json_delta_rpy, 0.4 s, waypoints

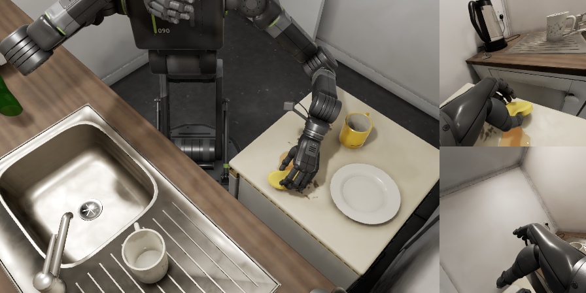R 312 76 1392, 19 97 -17, 92 -12 37, 96, tips 15 -12 123, 21 106 124, 4 106 125, -13 107 122, -28 104 102. L 483 318 928, 11 -44 -89, -99 4 -14, 37, tips 16 -18 124, 21 -71 125, 4 -71 125, -13 -68 122, -28 -90 109. Camera 1062 135 1896, -58 0 -82, 0 100 0

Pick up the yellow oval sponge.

{"right": {"position": {"x": -0.2, "y": -0.8, "z": 0.1}, "rotation": {"roll": 0.1, "pitch": 0.0, "yaw": -0.1}}, "left": {"position": {"x": -17.1, "y": 15.1, "z": -35.0}, "rotation": {"roll": -0.1, "pitch": 0.4, "yaw": -0.6}, "grip": 0.37, "thumb": {"thumb_x": -0.8, "thumb_y": -2.6, "thumb_z": -0.5}, "index": {"index_x": 0.0, "index_y": 0.1, "index_z": 0.0}, "middle": {"middle_x": 0.0, "middle_y": 0.2, "middle_z": -0.1}, "ring": {"ring_x": 0.3, "ring_y": 2.4, "ring_z": -0.5}, "little": {"little_x": 0.2, "little_y": -0.2, "little_z": 0.0}}}
